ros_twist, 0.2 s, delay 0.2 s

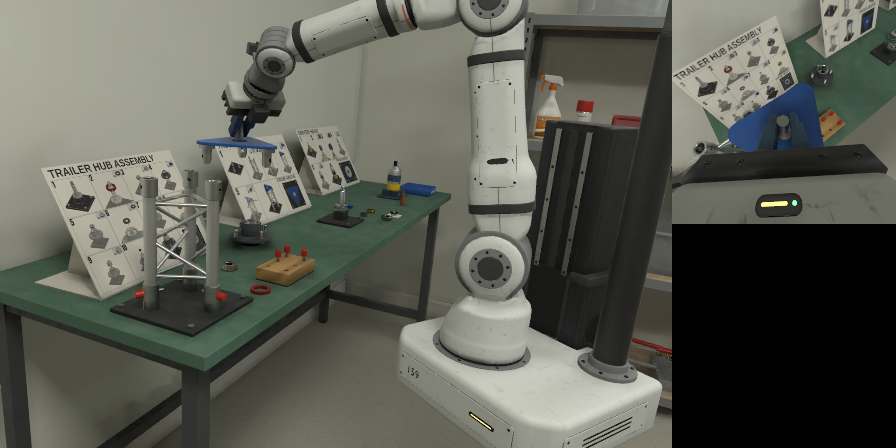R 310 -498 372, 1 -72 -69, -100 -1 0, 16. Base. Camera 764 583 490, -53 -81 -26, -84 53 7

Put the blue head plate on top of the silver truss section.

twist: {linear: {x: 0.042, y: 0.067, z: -0.007}, angular: {x: -0.01, y: 0.01, z: 0.03}}
gripper: {position: 0.001}
cmd_vel: {linear: {x: 0.000, y: 0.000}, angular: {z: 0.00}}
